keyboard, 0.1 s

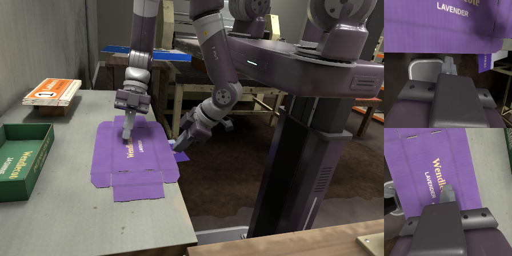R -150 334 650, -6 85 -52, -97 -17 -17, 0. L 1 358 654, -47 85 22, -11 -31 94, 0. Base. Camera 357, 5 41 91, 99 -11 0

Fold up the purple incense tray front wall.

R> f2 s1 L> f1
